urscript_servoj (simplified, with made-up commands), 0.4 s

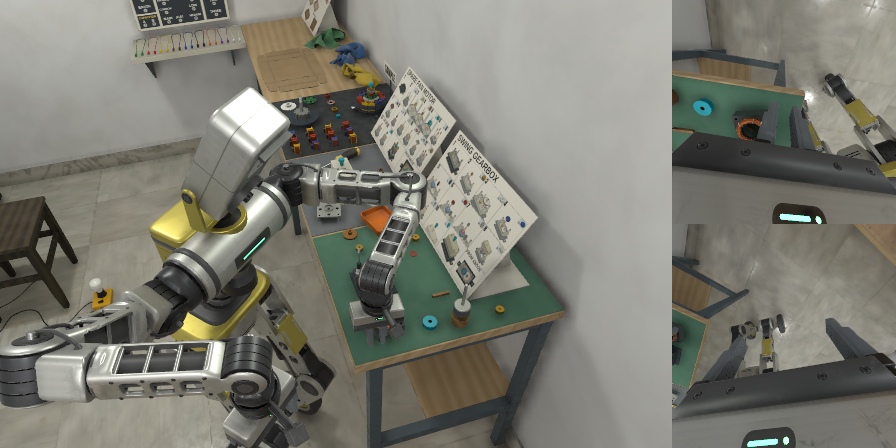R joints -20 128 34 105 -53 89 -147, 381 -307 292, 0 0 -100, 0 -100 0, 110. L joints 90 25 -90 108 -90 90 34, 386 50 111, 0 0 -100, -74 -67 0, 18. Torso joints 388. Base. Camera 681 -529 1055, -41 62 -67, 86 51 -5
right: servoj([-0.3453, 2.2336, 0.6005, 1.8368, -0.9333, 1.5554, -2.5669])
right: rq_move(0)
left: servoj([1.5690, 0.4439, -1.5668, 1.8775, -1.5712, 1.5761, 0.5986])
left: rq_move(214)
set_torso([0.388])
set_base([0.000, 0.000, 0.0000])

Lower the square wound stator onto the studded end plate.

right: servoj([-0.3439, 2.2310, 0.5999, 1.8382, -0.9345, 1.5543, -2.5669])
left: servoj([1.5694, 0.4420, -1.5673, 1.8760, -1.5709, 1.5772, 0.5988])
set_base([0.000, 0.000, 0.1773])
